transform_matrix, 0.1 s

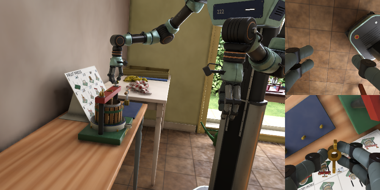R 401 -528 982, 0 1 -100, 96 28 0, 11, tips 0 -14 145, 12 14 146, -12 14 146. L 444 211 1040, 0 0 -100, -68 -73 0, 56, tips 0 38 145, 12 -36 147, -12 -36 147. Base. Camera 1022 540 1228, -59 -76 -25, -80 60 7
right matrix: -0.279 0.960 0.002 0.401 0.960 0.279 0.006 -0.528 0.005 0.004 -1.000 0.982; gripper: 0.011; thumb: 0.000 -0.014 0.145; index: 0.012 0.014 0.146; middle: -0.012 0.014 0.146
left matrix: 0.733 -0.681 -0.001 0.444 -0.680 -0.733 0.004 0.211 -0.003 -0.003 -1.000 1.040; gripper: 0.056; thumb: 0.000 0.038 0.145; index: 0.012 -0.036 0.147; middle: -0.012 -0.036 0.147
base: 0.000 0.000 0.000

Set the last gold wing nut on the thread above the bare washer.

right matrix: -0.502 0.865 0.000 0.421 0.865 0.502 0.009 -0.494 0.007 0.004 -1.000 1.016; gripper: 0.000; thumb: 0.000 -0.001 0.139; index: 0.012 0.004 0.142; middle: -0.012 0.005 0.143
left matrix: 0.733 -0.681 -0.001 0.444 -0.681 -0.733 0.004 0.211 -0.003 -0.002 -1.000 1.040; gripper: 0.057
